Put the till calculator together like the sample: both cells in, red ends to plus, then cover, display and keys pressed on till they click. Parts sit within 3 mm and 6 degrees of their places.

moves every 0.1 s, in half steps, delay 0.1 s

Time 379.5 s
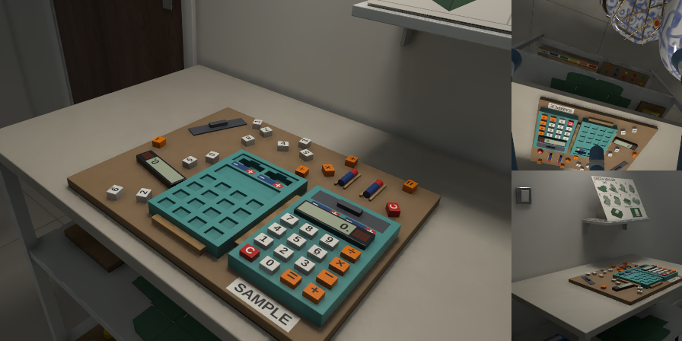C532 R450530296501600500438500578142t500418647i571541647m429541647e369458284

hold
R503506510500510500500t500506500i495497500m505497500
R509516523500526500500t500512500i490494500m510494500
R519530544500550500500t500511500i490494500m510494500
R528546565500574500500t500509499i491495499m509495499
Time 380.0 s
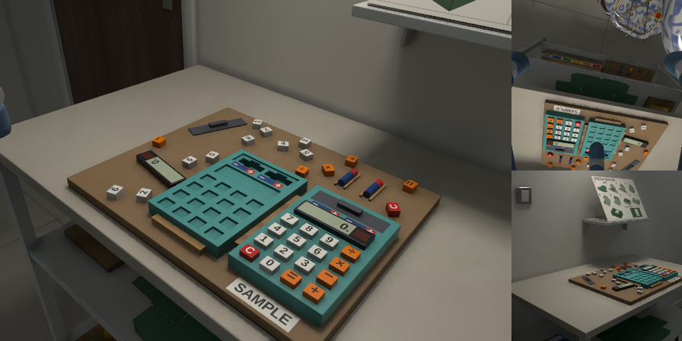C532 R451532299501600500450500586130t500427647i563536647m437536647e371458287

R534554579500588500500t500506500i491495500m509495500
R534554583500594500500t500505500i490495500m510495500
R534552581500594498500t500506500i490494500m510494500
R534552581502594498500t500507500i490494500m510494500
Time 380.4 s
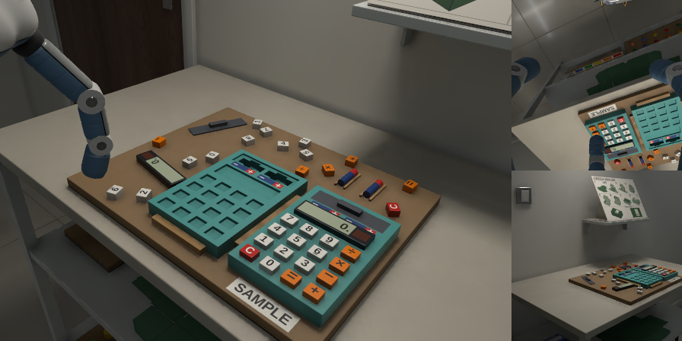C532 R458544316500600499514501599107t500435647i552530647m448530647e381455303

R534552583502594498500t500508500i490494500m510494500
R534550585502594498500t500508500i490494500m510494500
R534546583502594498500t500508500i491495500m509495500
R534546583502594498500t500508500i496498500m504498500e542526586
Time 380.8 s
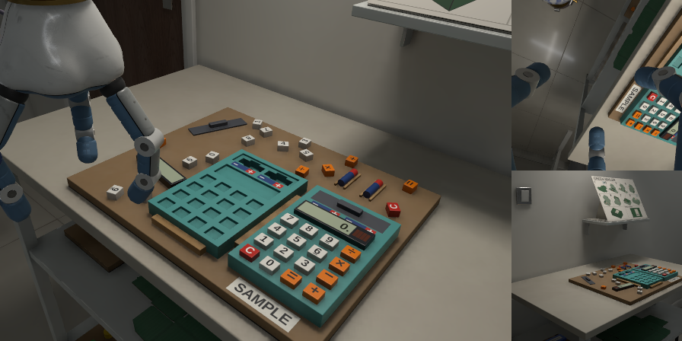C532 R465555334500600499575500566083t500445647i540523647m460523647e392457319

R536544582502592498500t500508500i497498500m503498500e537534588
R536542584502594498500t500506500i499499500m501499500
R534538583502594498500t500510498i484491496m516491496
R534536583502594498500t500502500i499500500m501500500
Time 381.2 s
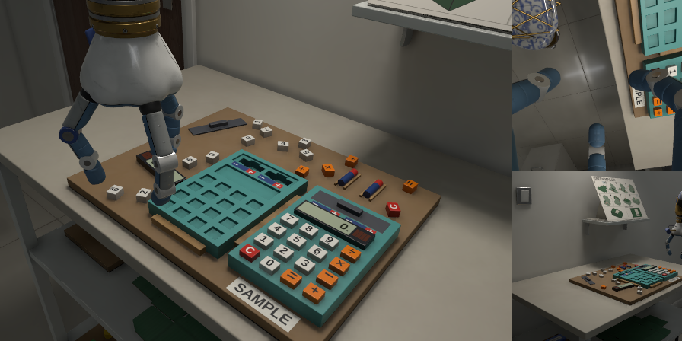C532 R473565352500600499600500500070t500454647i536521647m464521647e400465338

R534534585502592498500t500506499i495497499m505497499
R536530584502592498500t500500501i507504501m493504501
R528522569502578498500
R520512550502556498500
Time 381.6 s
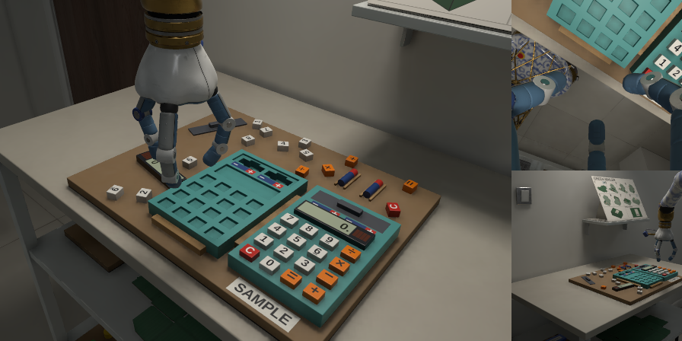C532 R480573370499600499577500436061t500459646i532519646m468519646e406476355

R511504529502532498500
hold
R500500502
hold
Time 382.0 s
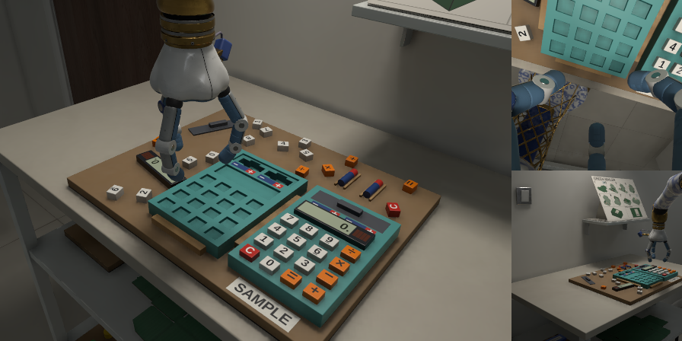C532 R482574375500600500562500422067t500458647i536521646m464521646e407481360

R500498502500500500500
R500498500 B502498501
B507494504
B514488508
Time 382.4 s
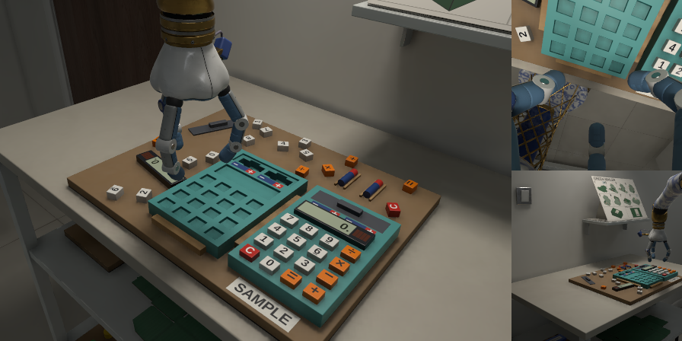C532 R482574376500600500563500422067t500458647i536521646m464521646e408481360

B521483512
B528478515
B533474518
B537470520
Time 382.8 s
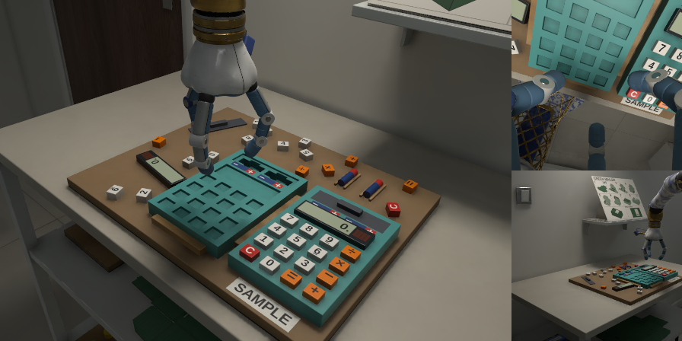C532 R492574380500600500566500425067t500458647i536521646m464521646e417481361

B540468522
B542466523
B542466523
B541467523
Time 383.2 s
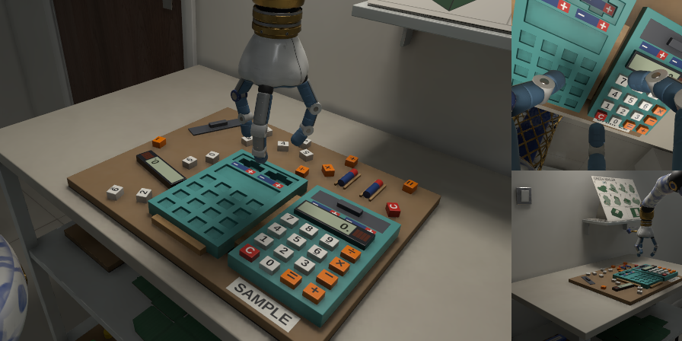C532 R509574389500600500571500429067t500458647i536521646m464521646e434481365

B540468522
B536471520
B532474518
B527478515
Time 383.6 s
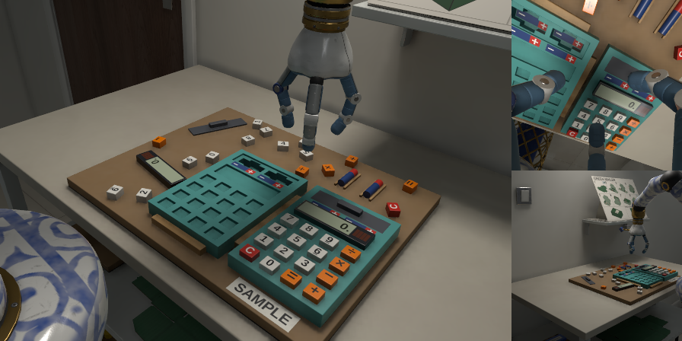C532 R525574398500600500575500434067t500458647i536521646m464521646e452481370

B520483511
B513489507
B507495504
hold
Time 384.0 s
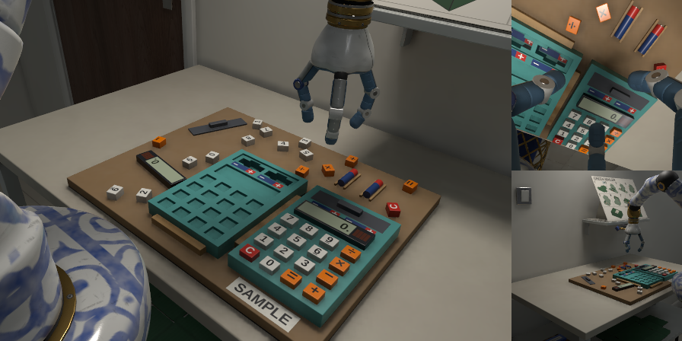C532 R532574403500600500577500436067t500458647i536521646m464521646e462481373

hold
hold
hold
hold
R512526513505500505500
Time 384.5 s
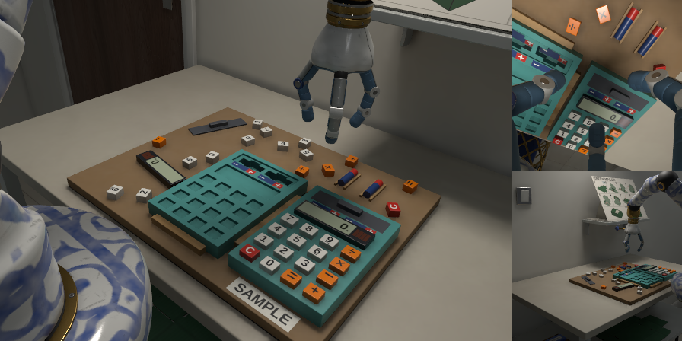C532 R532574403500600500577500436067t500458647i536521646m464521646e462481373

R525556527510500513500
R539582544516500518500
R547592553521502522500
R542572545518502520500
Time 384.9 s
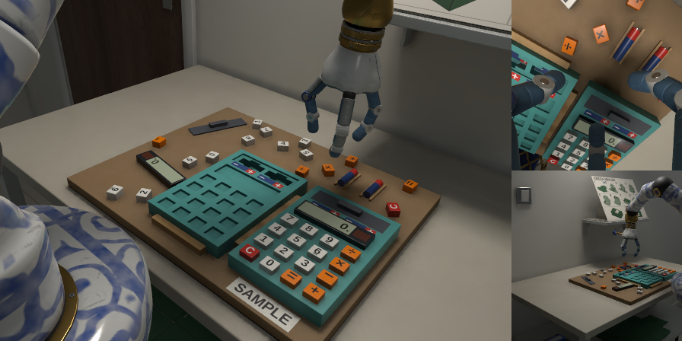C532 R536585409492599506577510437067t500458647i536521646m464521646e472490376

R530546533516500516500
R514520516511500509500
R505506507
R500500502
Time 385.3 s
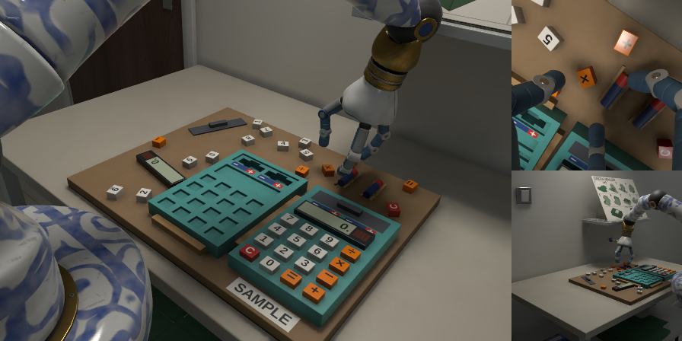C532 R542596417480597516574526438067t500458647i536521646m464521646e487503377

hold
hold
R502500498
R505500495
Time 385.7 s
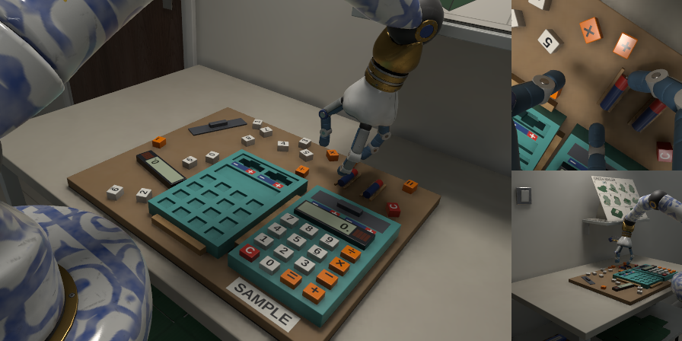C532 R542596417480596517574526438067t500458647i536521646m464521646e487503376

R507506495
R506512497500502500500
R500520502
R495526505
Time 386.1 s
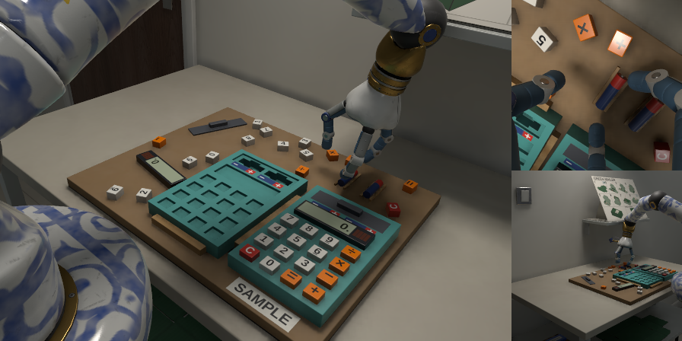C532 R544597416480596517573526437067t500458647i536521646m464521646e488504376

R495526505
R494522503
hold
hold
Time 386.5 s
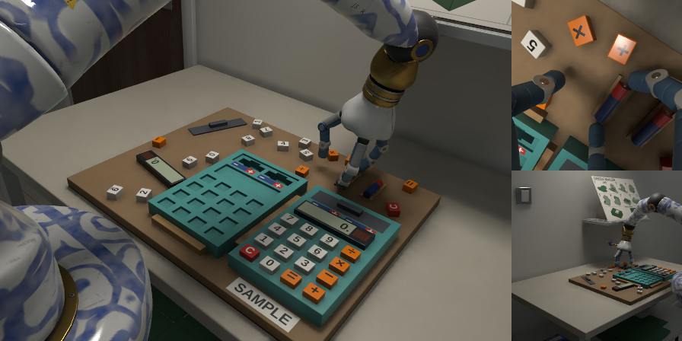C532 R543603417480596517573527437067t500458647i536521646m464521646e488506377

hold
R500500500t500505500i496498500m504498500
hold
Rt500505500
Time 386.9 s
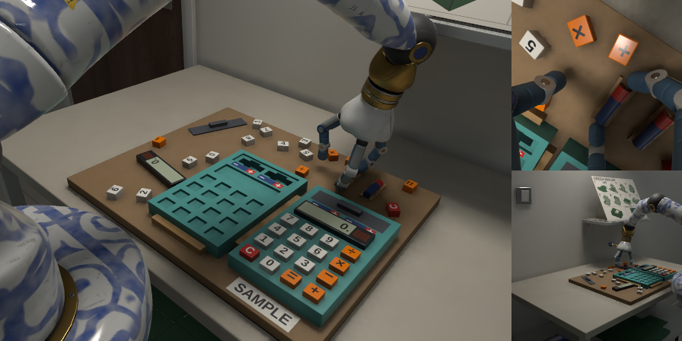C532 R542603417480596517573526437063t500461647i534520646m466520646e488506377

Rt500501500i499499500m501499500
Rt500504499i496497499m504497499
Rt500507498i492495498m508495498
hold
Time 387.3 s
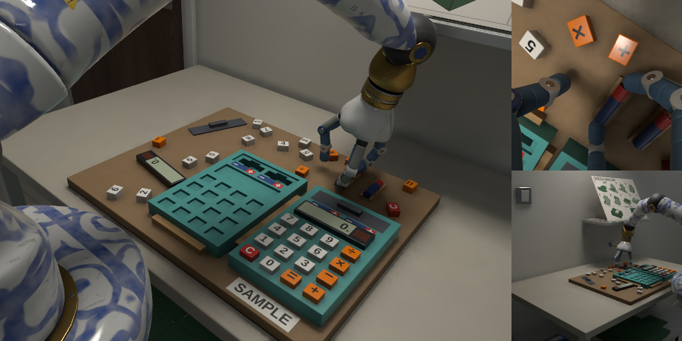C532 R543603417480596517573526437056t500465646i532518646m468518646e488506377

Rt500505499i492496498m509496498
R500494500t500496501i499501501m501501501
R500486500
R500472500
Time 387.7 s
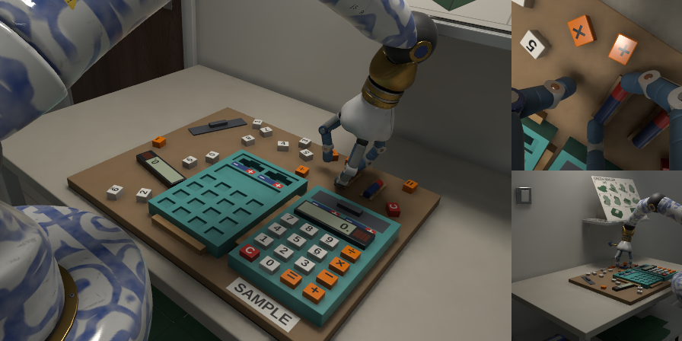C532 R543602417480596517573526437053t500468646i531517646m469516646e488506377

R500458500t500499501i498501501m502501501
R492458499498508498500i497501500m503501500e478476503
R482468500496520498500i497500500m503500500
R462480505494542497500
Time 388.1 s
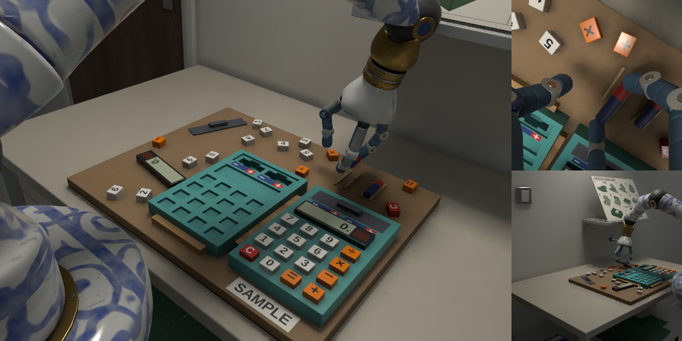C532 R541594417482597517571525434056t500466647i531518647m469518647e485502377

R442490505492566497500i497499499m504499499
R428496507493580495500
R426498507495586495500i496499499
R428498505498586496500i496499499m504499499e399470512
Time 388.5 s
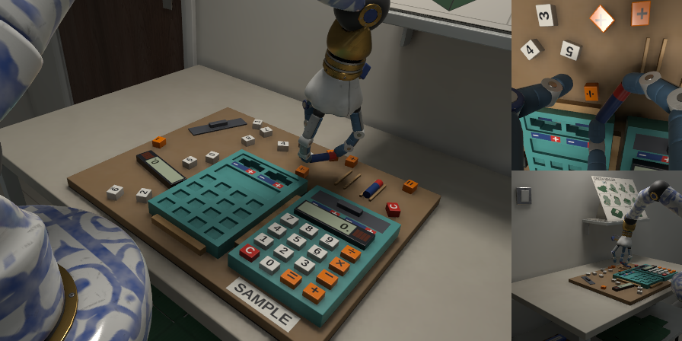C532 R529593418494598519529520406055t500466647i531518647m469518647e470492379

R428498505500584496500
R426498507504584498500m504498499
R426500505508586497500i495498499
R436502506508574497500
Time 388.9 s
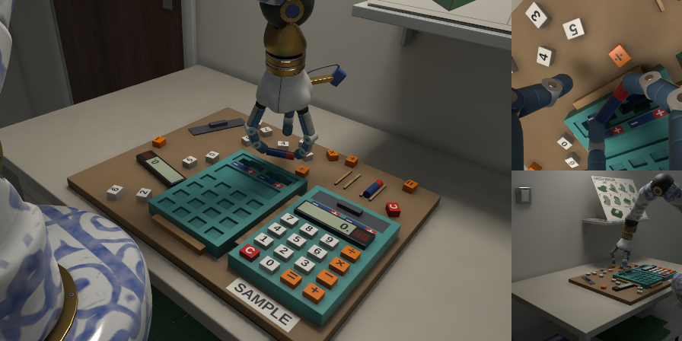C532 R513592419509598520467522408055t500466647i531518647m469517647e448486380

R454504503506552497500m505499499
R474508503504532500500i495499498m505499498
R490514501
R498514500m505499498
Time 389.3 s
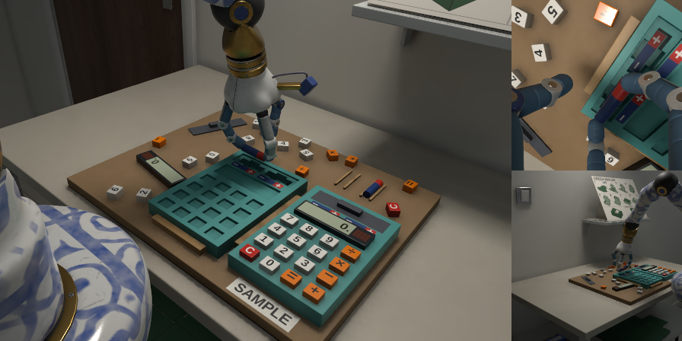C532 R505594420517596520438526426054t500466647i531517647m469517647e434485379

hold
Rm506500499
Ri494499499
hold
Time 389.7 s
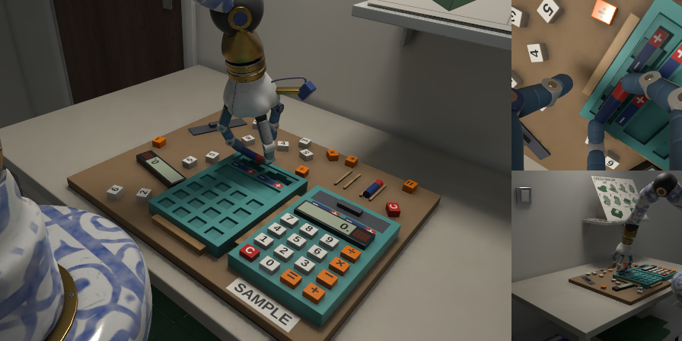C532 R504595420517597520438526426054t500466647i531517646m469517646e434486380

R498504500
R496510500
R496512500500498498500
R498510500e493510507
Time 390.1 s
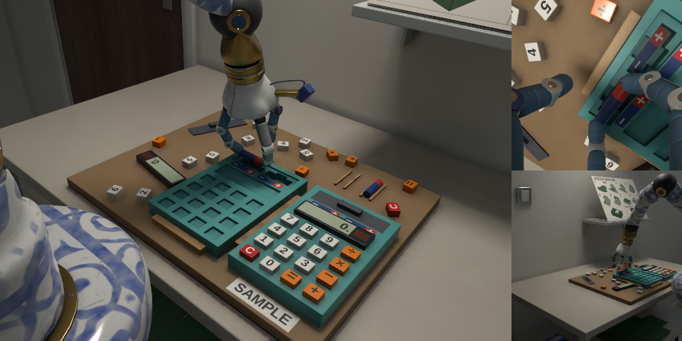C532 R504597420517597520438526426054t500466647i531517646m469517646e434487380

R498506500500500500500i493499500m507499500e495508505
hold
R500500500i493499499
hold
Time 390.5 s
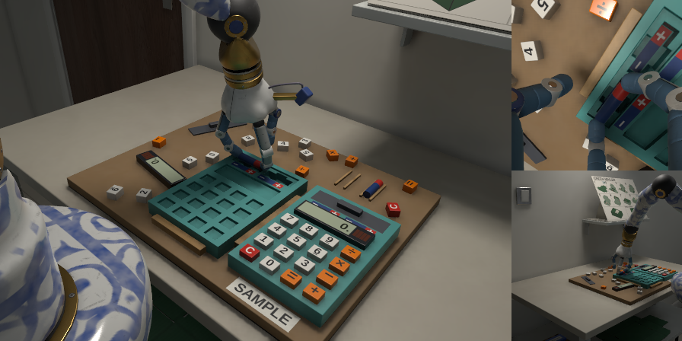C532 R504598420517596520438526426054t500466647i531517647m470517647e434488381

Rm507499498
Rt500499500i493500498
R500498498t500493500i499503499m501502499
Rt500492500i501504499m499504499
Ri502504499m498504499
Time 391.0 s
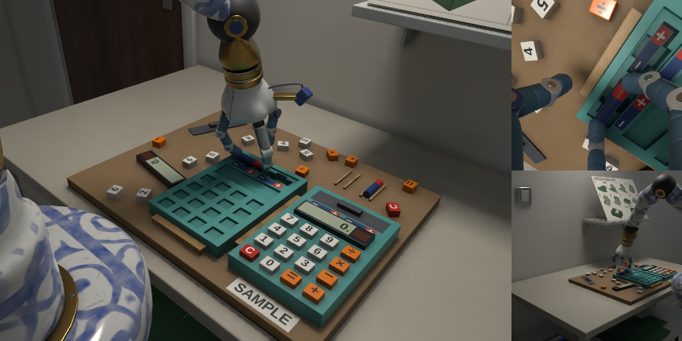C532 R504598420517596520439526426056t500464647i531518647m469518647e434488381

Ri502503499m498503499
Ri502502499m497502499
R500498500i503500500m496500500
R500494500i503499501
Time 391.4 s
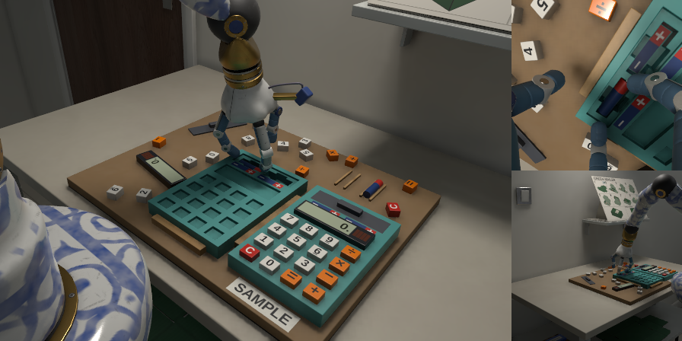C532 R504598420517596520439526426065t500458647i533522646m467522646e434488381

R500490500m498499501
R500480498
R500468498
R500474500
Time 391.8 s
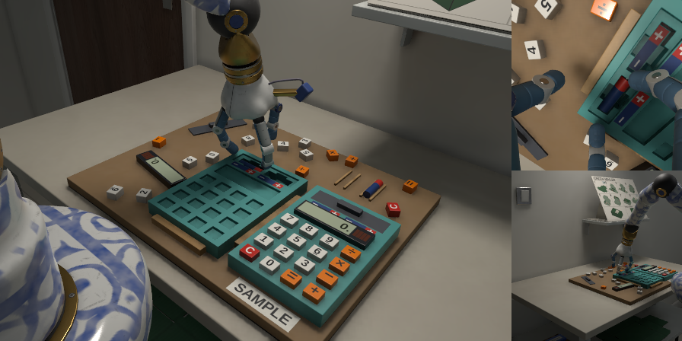C532 R504595420517596520439526426068t500458647i536521647m464521647e433486380

R500488500
hold
hold
R508502499496484497500t500501500
